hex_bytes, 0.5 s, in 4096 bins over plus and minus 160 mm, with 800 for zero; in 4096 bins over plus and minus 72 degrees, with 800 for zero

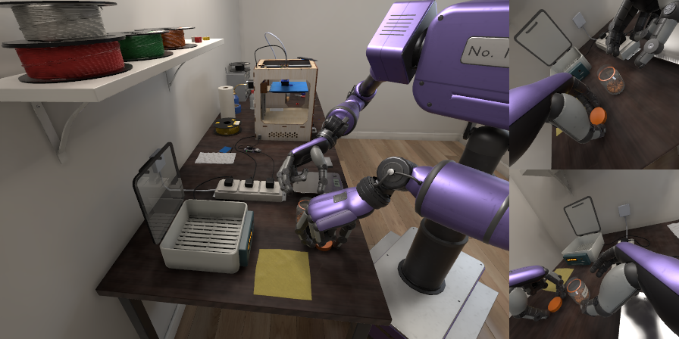R 178 586 793, -6 57 -82, -100 0 7, 93, tips 26 22 217, 42 141 220, 11 141 219, -17 71 116, -37 69 104. L 214 653 591, 0 100 0, 98 0 -22, 54, tips 27 -40 218, 42 -121 220, 10 -120 219, -18 -75 98, -39 -74 90. Camera 1420, -2 53 85, 100 3 0

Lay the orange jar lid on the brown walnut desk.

80080080080080080072F80080080080080080080080080080080080080080080080A8025F08008008009A07F38308007F47AF7F980D7B07FF8048248A97FD83F8A2
